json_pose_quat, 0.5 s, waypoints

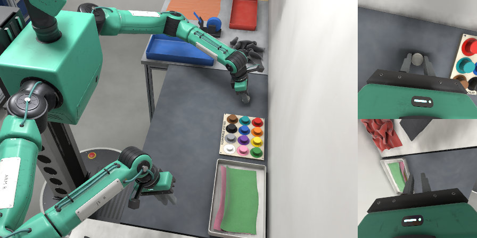R 511 -339 152, 42 0 -91, -91 -1 -42, 20. L 733 297 16, 34 0 -94, 0 -100 0, 31. Base. Camera 637 -817 1092, -13 65 -75, 98 19 0
{"right": {"position": [0.511, -0.339, 0.152], "rotation": [0.155, -0.694, 0.686, -0.153], "gripper": 0.020}, "left": {"position": [0.733, 0.297, 0.016], "rotation": [0.000, -0.985, -0.001, -0.171], "gripper": 0.031}, "base": [0.000, 0.000, 0.000]}

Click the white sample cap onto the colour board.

{"left": {"position": [0.733, 0.297, 0.025], "gripper": 0.025}}
